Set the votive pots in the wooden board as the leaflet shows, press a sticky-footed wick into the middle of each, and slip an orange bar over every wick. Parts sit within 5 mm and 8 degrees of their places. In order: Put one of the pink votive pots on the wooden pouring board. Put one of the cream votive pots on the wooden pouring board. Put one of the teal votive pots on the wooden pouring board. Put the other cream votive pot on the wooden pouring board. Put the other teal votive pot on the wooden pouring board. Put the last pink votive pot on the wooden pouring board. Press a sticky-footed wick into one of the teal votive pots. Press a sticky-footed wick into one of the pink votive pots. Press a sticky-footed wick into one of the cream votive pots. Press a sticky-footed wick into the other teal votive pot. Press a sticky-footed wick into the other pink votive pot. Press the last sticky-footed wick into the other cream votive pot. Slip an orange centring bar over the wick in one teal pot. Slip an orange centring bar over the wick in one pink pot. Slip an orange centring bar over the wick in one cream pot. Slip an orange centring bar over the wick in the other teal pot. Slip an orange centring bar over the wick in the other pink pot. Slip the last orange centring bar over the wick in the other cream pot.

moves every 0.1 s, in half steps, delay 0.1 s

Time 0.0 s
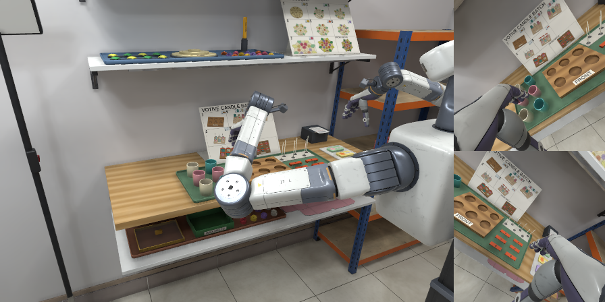C523 R637591549500600500459500591096t515488623i521606624m504606625r487607622l472604602e726569538 L525608511500600500541500409096t515512623i521394624m504394625r488393622l472396602e512606423

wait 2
Ri501500500r500489501l500498501
Ri502500500m501500500r500458494l502476507
Ri502500500m502500500r502437467l506446496
Rm502500500r503450448l507439468
Rl505462455
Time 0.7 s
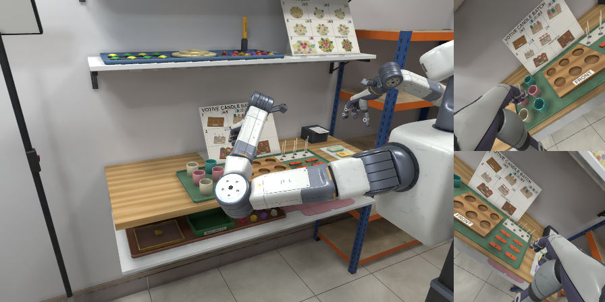C523 R637591549500600500459500591096t515488623i523605624m505606625r488550602l476562605e726569538 L525608511500600500541500409096t515512623i521394624m504394625r488393622l472396602e512606423

Rl501489465
Rl500500486
Rr500500495l501500495
Rl501501496 B500503501
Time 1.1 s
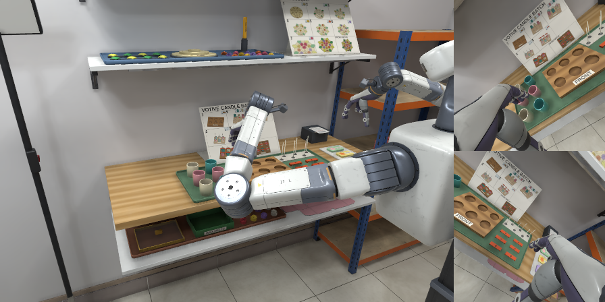C523 R637591549500600500459500591096t515488623i523606624m506606625r490540570l478538563e726569538 L525608511500600500541500409096t515512623i521394624m504394625r488393622l472396602e512606423

Rr500501497l500501497 B500509505
B500519511
B500529516
B501538521
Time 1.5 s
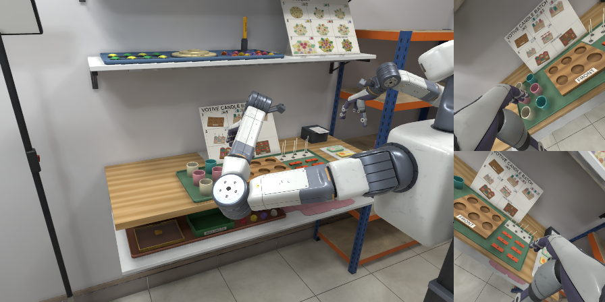C523 R630591547500600500457500590096t515488623i523606624m506606625r490540566l479539559e716569537 L519608506499600499543500410096t515512623i521394624m504394625r488393622l472396602e505606416

B501546526
B502553529
B504558532
B506563535
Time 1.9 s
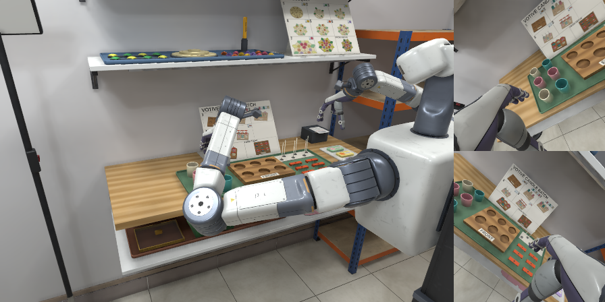C523 R601591537500600500450500587096t515488623i523606624m506606625r490541566l479539559e685569533 L493608487500600500550500413096t515512623i521394624m504394625r488393622l472396602e486606395

B508567537
B509569538
B511567538
B514567538
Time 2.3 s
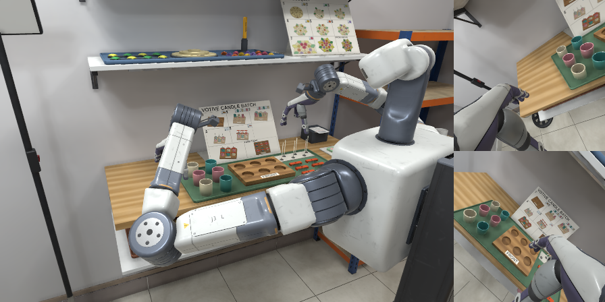C523 R565591523500600500442500582096t515488623i523606624m506606625r490541566l479539559e654569529 L462609463500600500558500418096t515512623i521394624m504394625r488393622l472396602e467606374

B515564536
B515560534
B516554532
B516548529
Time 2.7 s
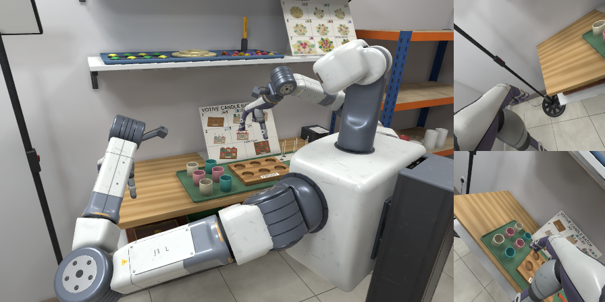C523 R521591504500600500433500574096t515488623i523606624m506606625r490541566l479539559e605569520 L426609432500600500567500426096t515512623i521394624m504394625r488393622l472396602e440606342

B514541524
B511532519
B509524515
B507515509
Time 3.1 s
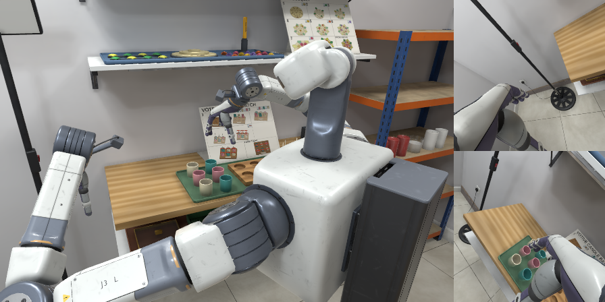C523 R497591493501600500428500569096t515488623i523606624m506606625r490541566l479539559e582569516 L407609415500600500572500431096t515512623i521394624m504394625r487393622l472396602e429606328

B503507504
hold
hold
hold
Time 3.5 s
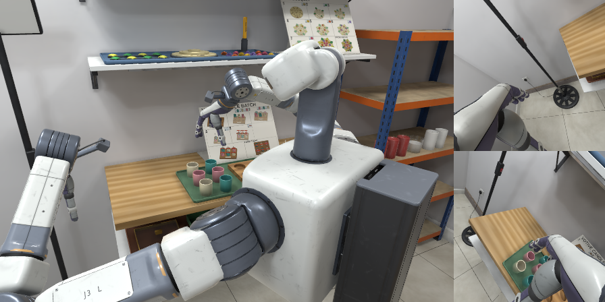C523 R493591491500600500427500568096t515488623i523606624m506606625r490541566l479539559e579569515 L404609412500600500573500432096t515512623i521394624m504394625r488393622l472396602e427606326

hold
hold
hold
hold
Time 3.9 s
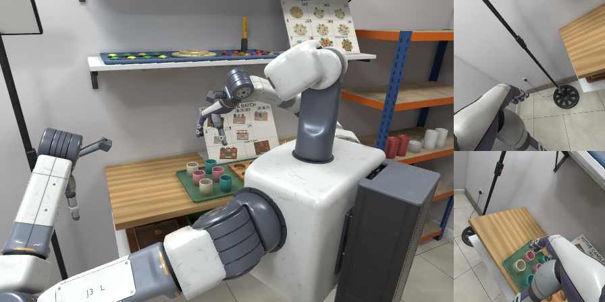C523 R493591491500600500427500568096t515488623i523606624m506606625r490541566l479539559e579569515 L404609412500600500573500432096t515512623i521394624m504394625r488393622l472396602e427606326

hold
R501508516t500510501i500486501m500489500
R501516533500498500500t500512501i500485501m500488500
R503528554500496500500t500514501i501488500m500488500
